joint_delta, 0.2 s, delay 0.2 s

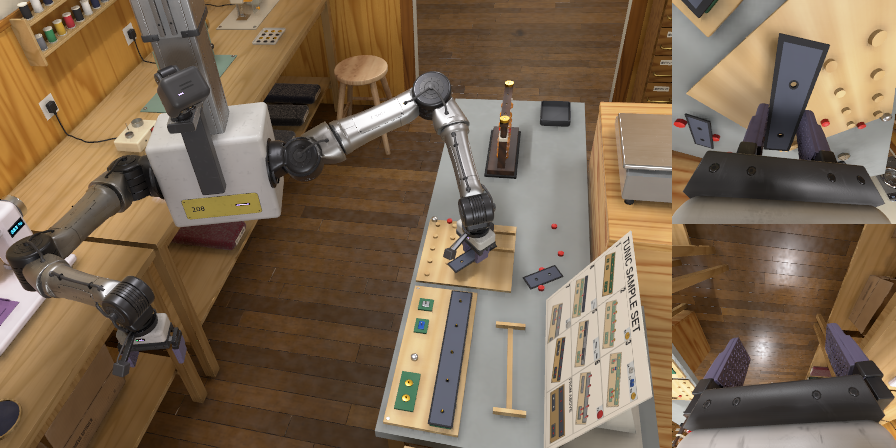R joints 98 21 -87 83 97 -97 62, 576 -71 237, 0 0 -100, 0 -100 0, 94. L joints 48 115 -79 108 94 -67 -66, 192 665 67, -16 5 -99, -86 -50 12, 37. Torso joints 235. Base. Camera 1348 426 1243, -74 -8 -66, 1 99 -12

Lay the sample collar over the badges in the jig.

R499501499501499502500500 L524428555571466473862495 T502
